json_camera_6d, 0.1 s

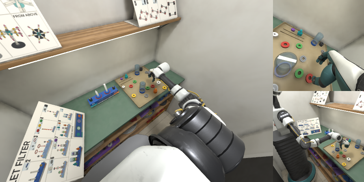R 144 -120 876, -1 61 79, -34 -75 57, 49, tips 15 15 124, 24 79 125, 6 79 125, -10 40 66, -22 39 59. Base. Head -38 50. Camera 720, 0 -64 -77
{"arm": {"position": [0.144, -0.120, 0.876], "rotation": [-0.940, 0.262, -0.217, -0.340, -0.749, 0.569], "gripper": 0.049, "thumb": [0.015, 0.015, 0.124], "index": [0.024, 0.079, 0.125], "middle": [0.006, 0.079, 0.125], "ring": [-0.010, 0.040, 0.066], "little": [-0.022, 0.039, 0.059]}, "base": [0.000, 0.000, 0.000], "head": [-0.664, 0.872]}

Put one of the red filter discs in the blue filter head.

{"arm": {"position": [0.169, -0.098, 0.908], "rotation": [-0.940, 0.259, -0.221, -0.340, -0.726, 0.598], "gripper": 0.049, "thumb": [0.015, 0.014, 0.124], "index": [0.024, 0.079, 0.126], "middle": [0.006, 0.079, 0.126], "ring": [-0.010, 0.040, 0.066], "little": [-0.021, 0.039, 0.059]}, "base": [0.000, 0.000, 0.000], "head": [-0.664, 0.872]}
